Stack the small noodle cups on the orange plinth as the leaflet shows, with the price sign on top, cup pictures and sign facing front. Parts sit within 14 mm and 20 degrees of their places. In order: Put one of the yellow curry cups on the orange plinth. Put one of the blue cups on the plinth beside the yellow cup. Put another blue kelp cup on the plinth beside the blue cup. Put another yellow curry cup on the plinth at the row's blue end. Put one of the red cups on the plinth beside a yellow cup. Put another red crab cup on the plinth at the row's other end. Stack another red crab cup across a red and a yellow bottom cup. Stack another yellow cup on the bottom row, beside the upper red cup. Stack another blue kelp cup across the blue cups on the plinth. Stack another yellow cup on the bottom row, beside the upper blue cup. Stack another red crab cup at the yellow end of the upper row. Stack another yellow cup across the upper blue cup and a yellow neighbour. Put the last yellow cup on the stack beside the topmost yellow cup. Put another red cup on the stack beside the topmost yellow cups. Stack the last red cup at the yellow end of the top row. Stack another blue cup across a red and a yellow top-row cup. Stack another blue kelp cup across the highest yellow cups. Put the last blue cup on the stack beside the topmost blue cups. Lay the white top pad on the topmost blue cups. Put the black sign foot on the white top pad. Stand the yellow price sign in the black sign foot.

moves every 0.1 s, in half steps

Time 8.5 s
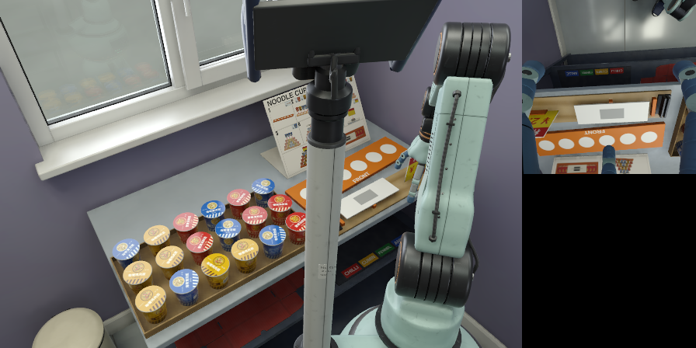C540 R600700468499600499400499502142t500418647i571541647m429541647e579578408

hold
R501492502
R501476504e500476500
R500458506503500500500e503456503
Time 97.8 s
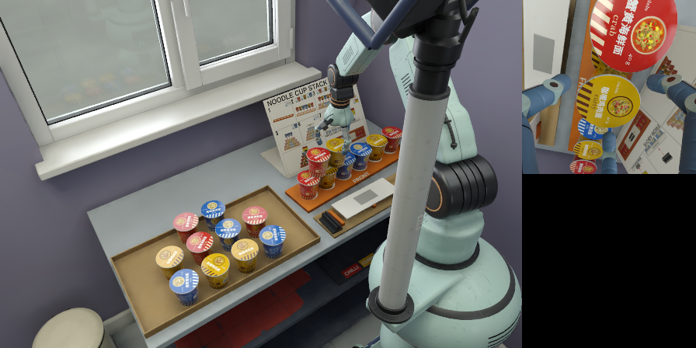C540 R551710531500600501465499594091t500446647i547527647m454527647e569585473

R457472458500494500500
R445480444498492501500
R432488432497492500500
R421496423499490498500
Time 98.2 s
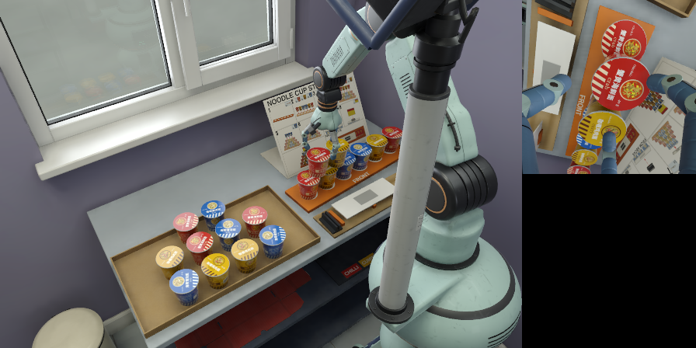C540 R538706518500600500459500591091t500446647i547527647m454527647e564580465

R413500416500486500500
R412502412498484501500
R413506414498484501500
R411510413498484501500
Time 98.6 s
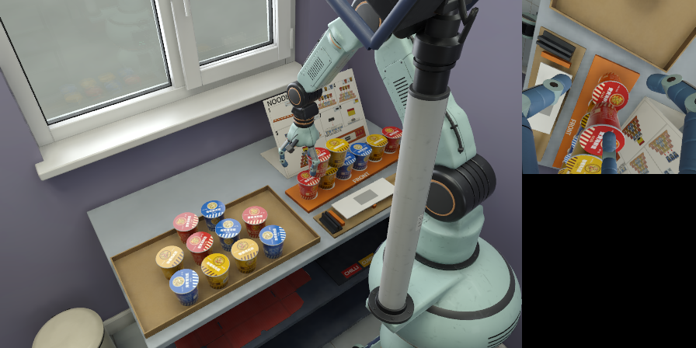C540 R519707499501600501449500586091t500446647i547527647m454527647e555577456

R412516412498482501500
R413518414498482501500
R412520412498482501500
R411522413498482501500
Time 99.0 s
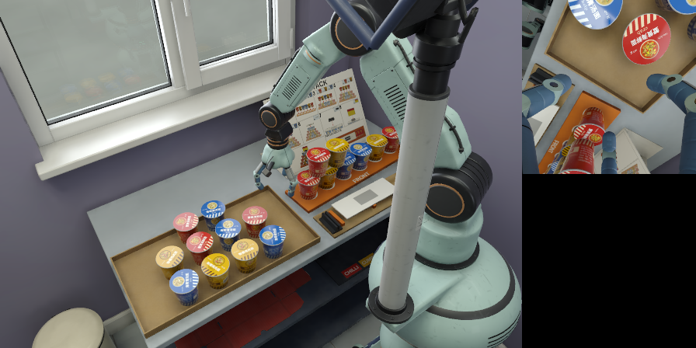C540 R500711479501600501438500578091t500446647i547527647m454527647e544579449

R411524413498482501500
R411522413500480503500
R412522412500480503500
R413522414498482501500
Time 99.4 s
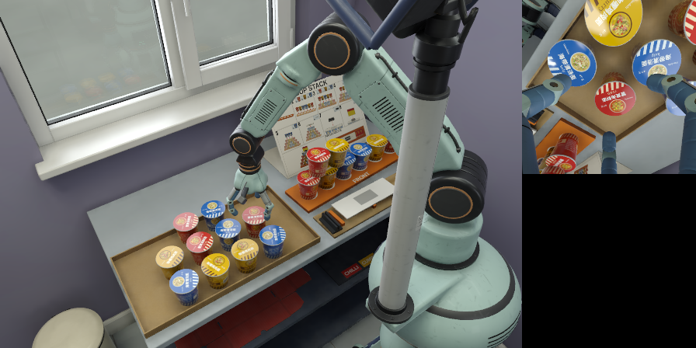C540 R481716460501600501427500568091t500446647i547527647m454527647e531584440

R412522415498482501500
R412524415498484501500
R412524412498484501500
R412522412498484501500
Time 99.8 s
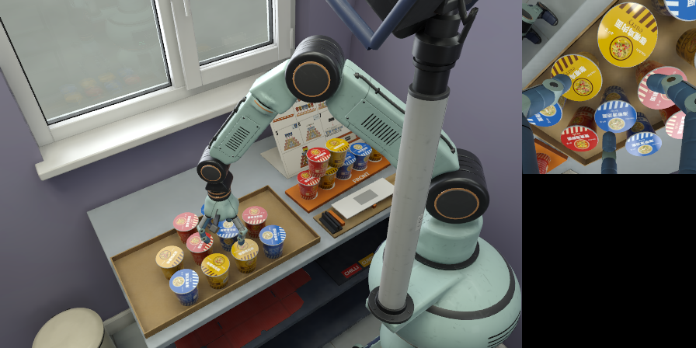C540 R461721441501600501419500558091t500446647i547527647m454527647e519592430

R411522413498484501500
R413522416498488501500
R420520421500490503500
R429518429500490503500
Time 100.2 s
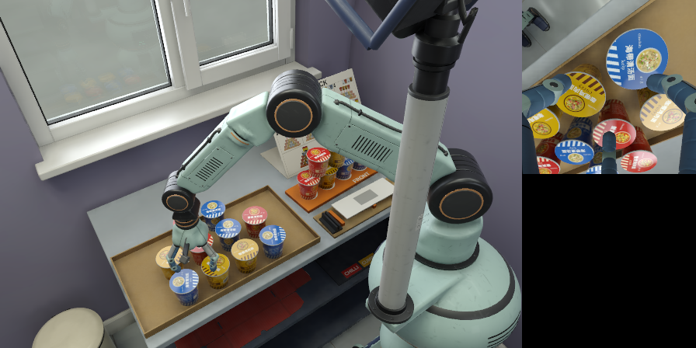C540 R443725422501600501414500550091t500446647i547527647m454527647e509604420

R445514447
R463510464498496501500
R481506482
hold
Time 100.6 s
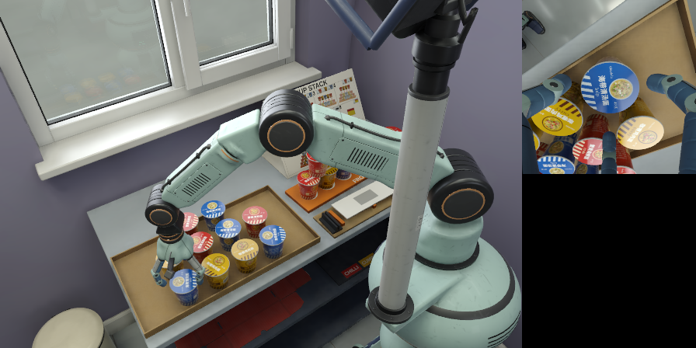C540 R436727416501600500412500548091t500446647i547527647m454527647e505612415

hold
hold
R498520501
R498542501
